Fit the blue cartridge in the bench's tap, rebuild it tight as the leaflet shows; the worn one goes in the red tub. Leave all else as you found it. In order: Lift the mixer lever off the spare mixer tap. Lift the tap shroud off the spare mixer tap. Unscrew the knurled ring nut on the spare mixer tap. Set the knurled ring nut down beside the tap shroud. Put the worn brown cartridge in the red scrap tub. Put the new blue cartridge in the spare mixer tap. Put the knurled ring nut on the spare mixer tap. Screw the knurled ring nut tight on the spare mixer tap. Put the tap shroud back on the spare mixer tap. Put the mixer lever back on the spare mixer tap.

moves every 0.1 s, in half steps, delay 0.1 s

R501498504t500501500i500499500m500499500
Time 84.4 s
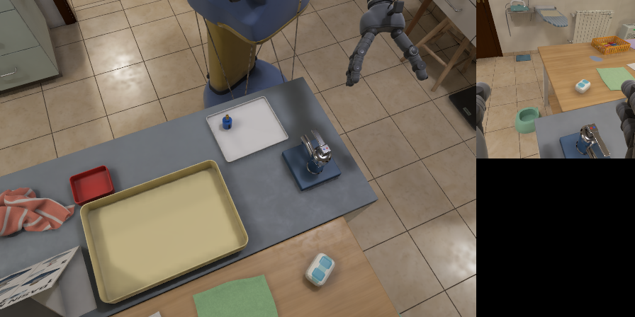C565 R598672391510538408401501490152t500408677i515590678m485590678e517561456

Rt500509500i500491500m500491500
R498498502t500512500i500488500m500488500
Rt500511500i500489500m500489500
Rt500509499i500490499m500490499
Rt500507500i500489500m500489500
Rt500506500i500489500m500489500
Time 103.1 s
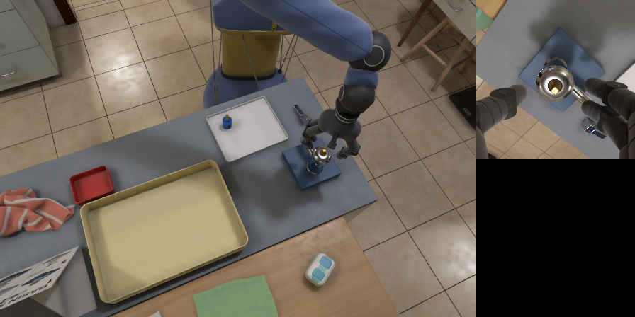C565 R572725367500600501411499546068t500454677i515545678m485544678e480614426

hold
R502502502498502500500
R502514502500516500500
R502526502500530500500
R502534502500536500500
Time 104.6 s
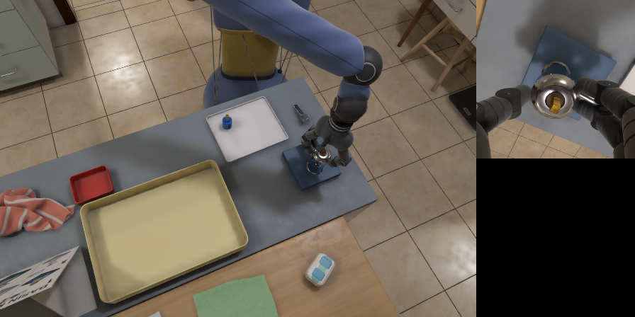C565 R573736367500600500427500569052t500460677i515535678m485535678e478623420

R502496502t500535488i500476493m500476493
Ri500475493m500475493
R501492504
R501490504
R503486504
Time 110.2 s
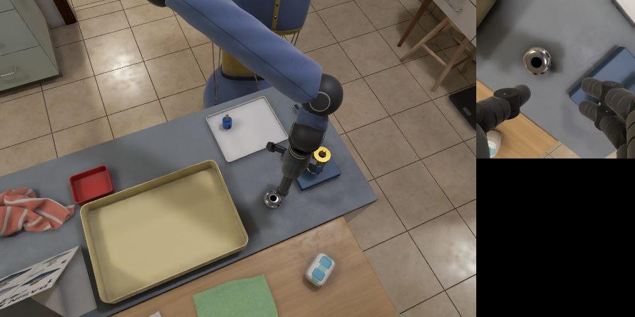C565 R547733346501600499546500589060t500458677i515540678m485541678e463626418

R558444546500540500500e542460522
R562448547502538500500e541468520
R564458551502538500500e545470519
R567466553502538500500e543478514
R565490553502536500500
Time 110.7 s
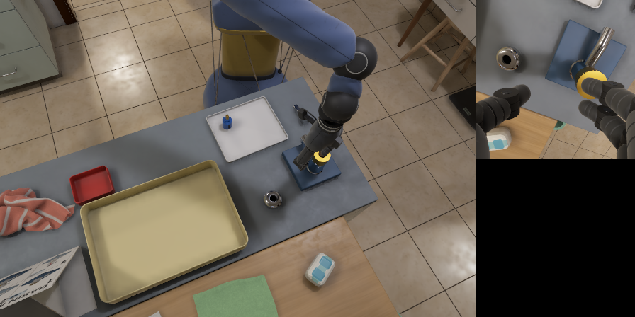C565 R562720359500600499575500566060t500458677i515540678m485541678e473614425

R557510544500532500500e532512495
R539526530500526500500e526506498
R521530517502520500500e516508496
R507520507502512498500
hold
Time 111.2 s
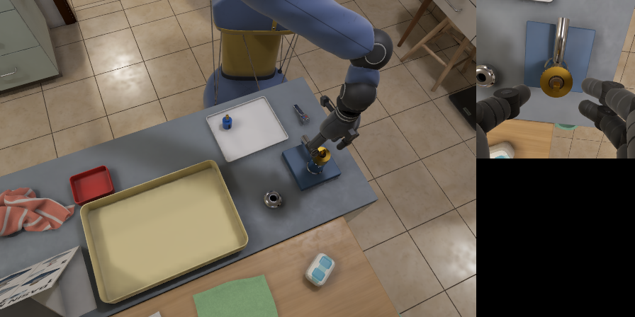C565 R573725367500600500589500545060t500458677i515540678m485541678e480614426

hold
hold
hold
hold
R503516504500514502500
R503532504500530502500
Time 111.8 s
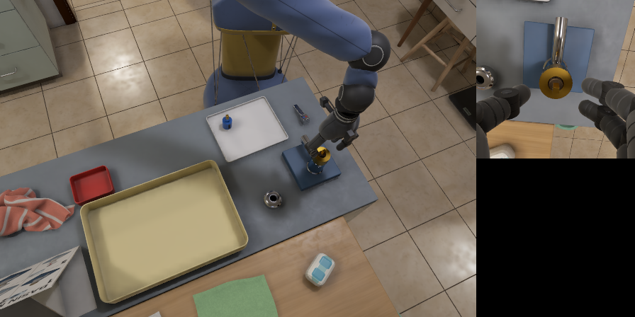C565 R573725367501600500589499545060t500458677i515540678m485541678e479614425

R502542502500536500500
R500540502498536500500t500504500i500496500m500495500
R501538504498526500500t500505500i500495500
R503530504500516500500t500505500m500495500
R502520502t500505500i500495500m500495500
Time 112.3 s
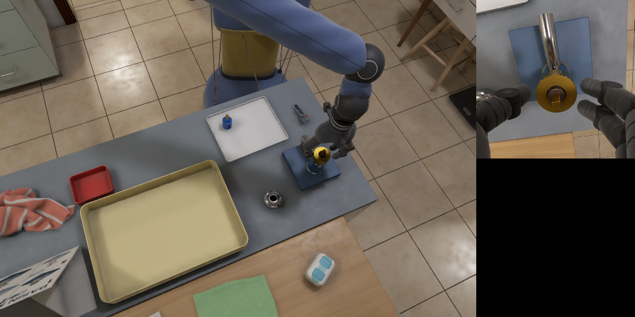C565 R573735367500600500598500518055t500460677i515538678m485538678e478623420

R502508502t500505500i500495500m500494500
Rt500505500i500495500
Rt500500499i500495500m500495500
Rt500501500i500499500m500499500
Rt500513496i500492498m500490497
R500498502500498500500t500527492i500483495m500481494
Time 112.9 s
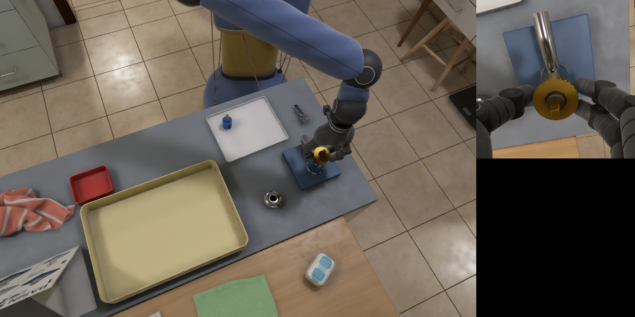C565 R573738367500600500599500515046t500464677i515532678m485532679e478625419

R500498502500488500500t500535486i500475492m500474491e509496503
R502498502498476500500t500533487
R504496501498456500500t500533487i500475492m500473491
R504496501500436500500
R504496501500414502500m500474491e523472519
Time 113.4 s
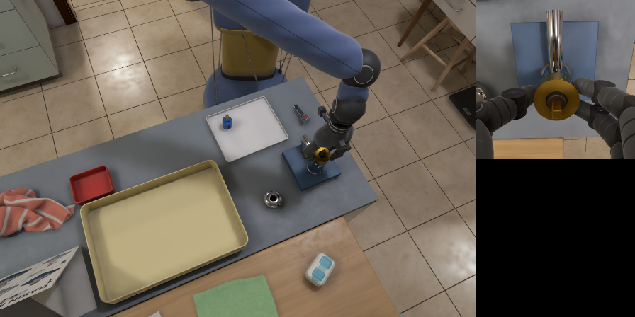C565 R572738367500600500592500539041t500467676i515530678m485531678e478623420

R504496501498400500500t500525491i500481494m500480494
R505496503498392500500t500509498i500493499m500493499e526462526
R505496503498392500500t500499500i500501500m500501500
R505496503498392500500
R505496503500392500500e531466528
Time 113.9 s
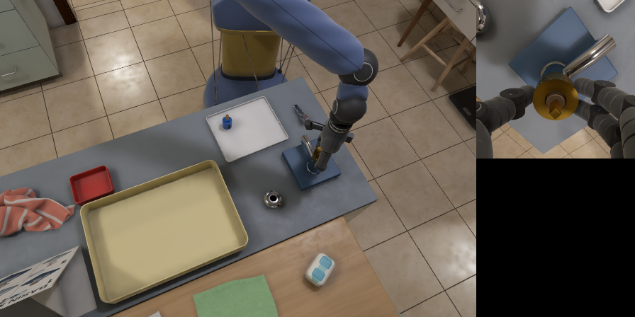C565 R572738367500600500524500597045t500464677i515531678m485531678e484614426

R504496501500392500500
R503496504498394500500
R500496502498394500500i500498500m500498500
R500496502498392500500t500505499i500495499m500496499e535472529
R502496502500392500500t500508499i500493499m500494499
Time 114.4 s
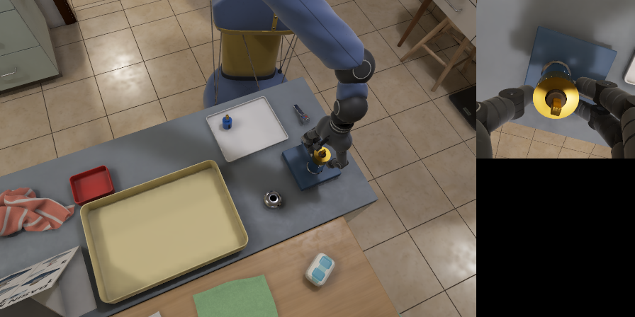C565 R573738367499600500432500573046t500464676i515533678m485532678e492604434

R502496502500394500500t500508498e539476530
R502496502500394500500
R502496502498394500500t500504499i500495499m500496499
R502496502498398498500t500503499i500496499m500497499
R502496502500402498500t500501500
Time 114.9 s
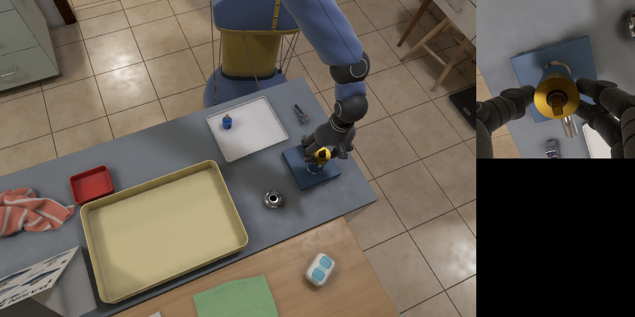C565 R572738367499600500401499483044t500466676i515533678m485532678e502596444

R502498500500402500500m500497500e515500506
R504496499498402500500m500497499e503506495
R504496499500410500500i500498500m500498500e492510487
R502496502500420500500t500501500i500501500m500500499e485514480
R502498502500450500500t500499500i500503501m500501500e478516477
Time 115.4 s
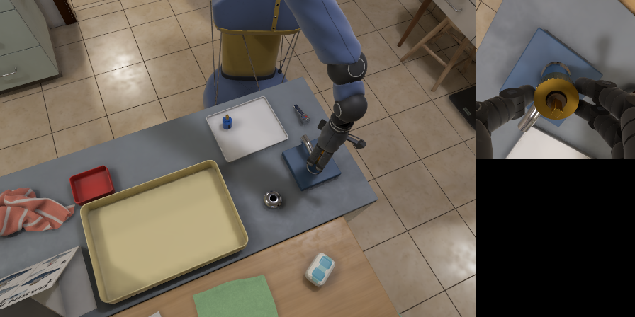C565 R572738367500600500450500414045t500464677i515532678m485532678e505595447

R503498504500490500500t500497500i500504500m500503500e478518477
R502498502500532500500t500496500i500505500m500504500e468526464
R502498502500570500500t500496500i500505500m500506500
R500498502500594500500i500504500
R501500504500604500500
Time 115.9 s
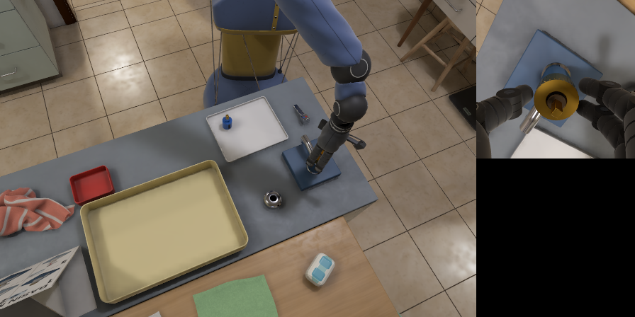C565 R573738367500600500433500426055t500460677i515538678m485538678e497599440

R500498502500604500500m500501500
R500498502502606500500
R502498502502608500500
R502498502500606502500
R500500502500606502500
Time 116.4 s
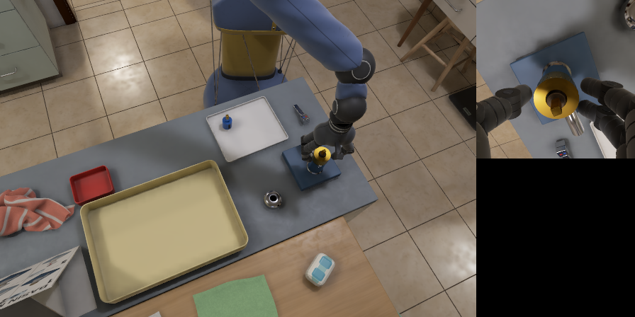C565 R573738367501600500401501515057t500460677i515540678m485539678e487608431

R503500504500606500500
R500498502500606500500e484542472
R500498502500606500500
R503498504502602502500
R502498502502594502500e497530482
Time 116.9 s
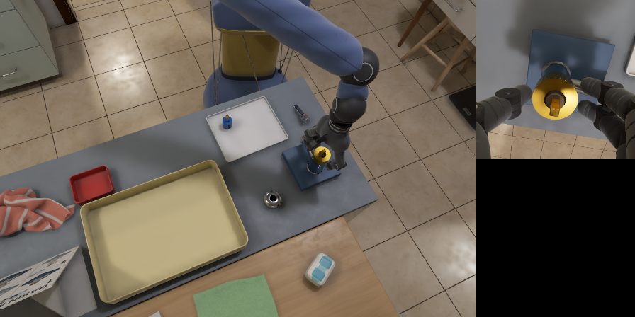C565 R573738367500600499457501591057t500460677i515540678m485539678e480618423

R502500502500588500500e500520488
R503498504500590500500
R501498504500596500500
R500500502500600502500e495538481
R502500500500602502500
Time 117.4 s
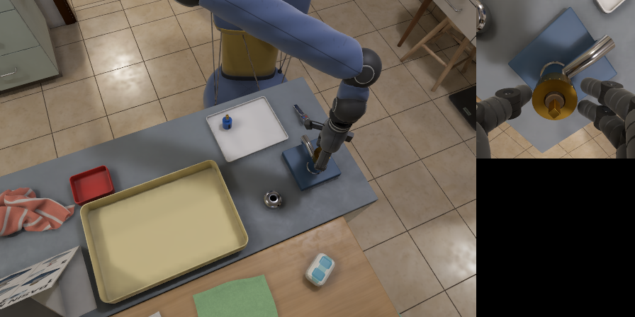C565 R573738367500600500542500591057t500460677i515540678m485539678e477626418

R502498502500600500500
R500498502500600500500e493534483
R501498504500600500500
R503498504500602500500
R502500502500602500500e500534486
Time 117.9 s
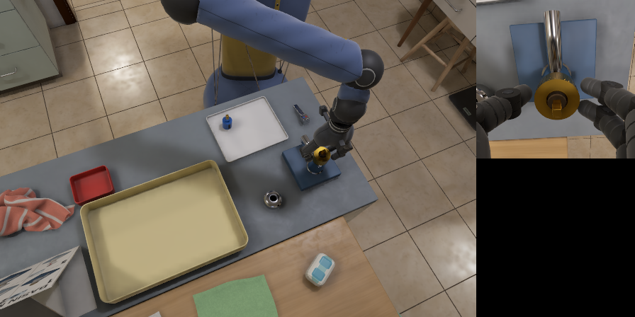C565 R573738367500600500598500520057t500460677i515540678m485539678e475634414

R502498502502602500500
R503498504500598500500e502526490
R502498502500594500500e506502499
R500498502500588500500t500501500i500499500e507492503
R501496504500576500500t500504499i500497499m500497499e507486505
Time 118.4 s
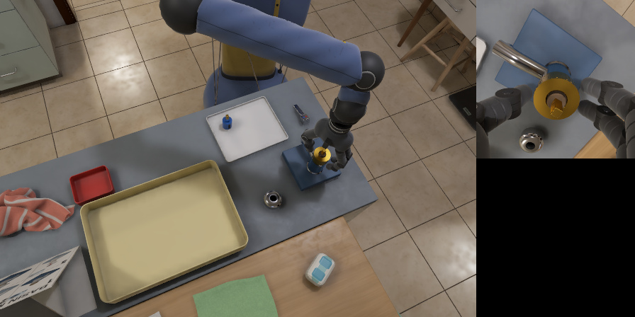C565 R573738367500600500576500435057t500460677i515540678m485539678e474639412

R503498504500560500500t500504500i500496500m500497500e510476511
R502498502500536500500t500505500i500495500m500495500e510476511
R502498502500518500500t500504500i500495500e507484507
Rt500501500i500499500m500499500
Rt500509498i500494499m500494499
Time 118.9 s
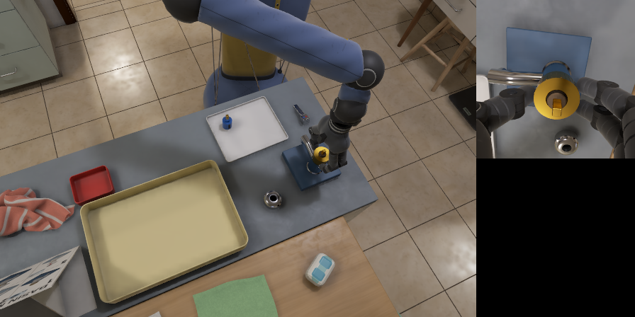C565 R573738367499600500545500411047t500465677i515534678m485535678e475633415

Rt500514497i500491498m500491498
Rt500513497
R502496502500496500500t500511497m500494499e505496503
R502496502500472500500t500508498i500494499m500496499e510480511
R502496502498446500500t500506499i500495499m500497500
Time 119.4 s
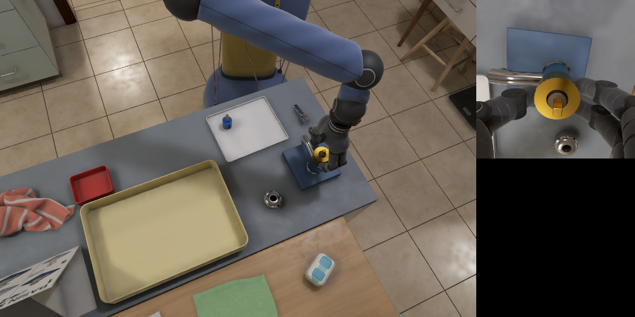C565 R572738367500600500548500412043t500467676i515533678m485532677e475632415

R504496501498420500500t500505499i500496499m500498500e512472514
R504496501500402500500t500504499i500497499m500499500
R504496501500396500500t500503499i500498500e517468518
R502498502500396500500i500499500m500499500
R502496502500394500500e519466521
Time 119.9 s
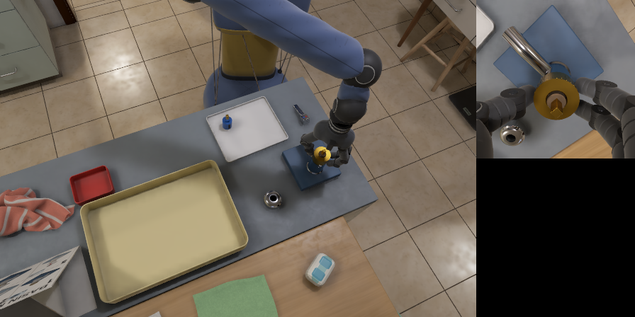C565 R572738367500600500596500474045t500465677i515533678m485532678e478624419

R502496502500394500500t500505499i500498500
R504496501498394500500t500506499e524466525
R505496503498394500500i500497500
R505496503500394500500e526466526
R504496501500392500500t500505499i500499500
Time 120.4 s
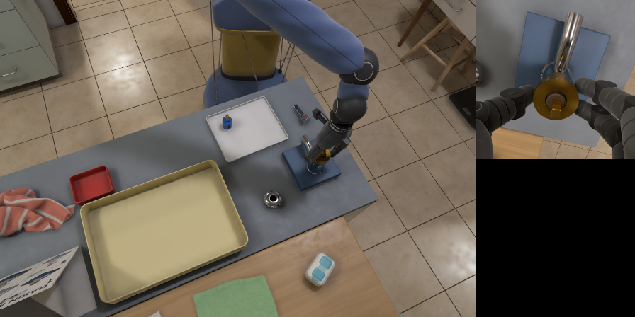C565 R572738367499600500575500566045t500465677i515532678m485532678e484614426

R505496503498392500500
R505496503498388500500t500504500m500500499e533468529
R505496503500390500500t500503500i500500499
R505496503500390500500t500503499m500501500e537470531
R503496504500388500500t500503499
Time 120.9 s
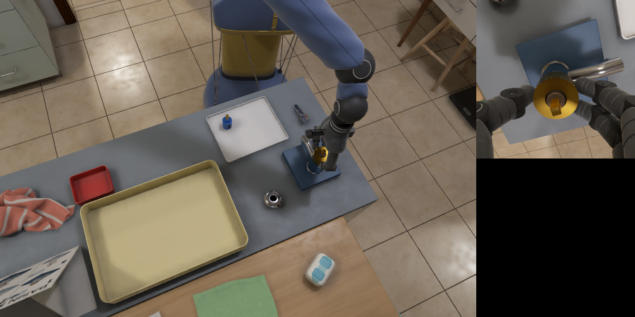C565 R573738367499600500484500599045t500465677i515533678m485532677e492604435

R503496504498390500500i500499500m500500501
R503498504498390498500t500506499i500497500m500497500e539478530
R503498504500390500500t500508498i500495499m500495499
R500496502500394500500i500494499m500496499
R502496502500400500500t500506498i500495499m500498499e522496515
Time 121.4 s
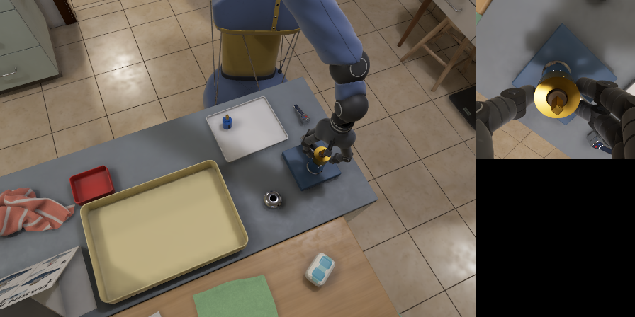C565 R573738367499600500407499538044t500466677i515534678m485532678e503596444

R500496502500402500500t500504499i500497500m500499500e509502503
R500496500500404500500t500503500e499504496
R502496500498406498500e497504492
R502498500498406500500t500504499i500496499e499506494
R502498502500406500500t500503499i500497499e501508494
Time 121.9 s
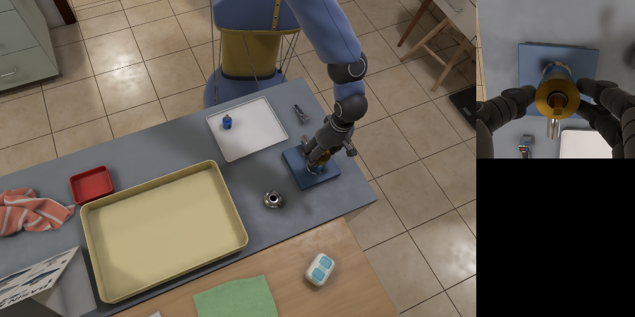C565 R573738367500600500413500451045t500466677i515534678m485533678e506594447

R502498502500412500500t500501500i500499500m500499500e494510489
R502498502500422500500t500499500i500501500m500501500e483514480
R502498502500454500500t500498500i500503500m500502500e480516477
R500498502500492500500t500497500i500504500m500503500e480518477
R500498502500536500500t500496500i500505500m500504500e468526464
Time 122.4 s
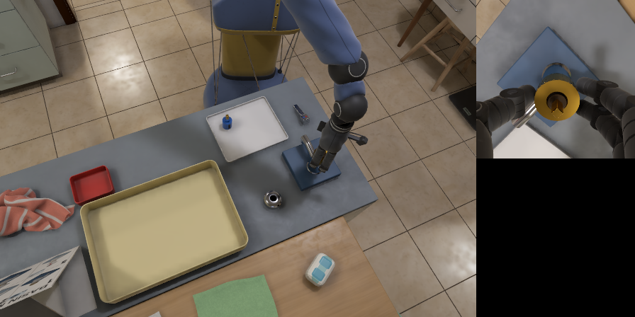C565 R573738367500600500458500409048t500464677i515535678m485535678e503595445

R500498502500574500500t500495500i500504500m500504500
R500498500500594500500i500503500
R501500504500602502500
R503498504500604502500
R503498504500606500500
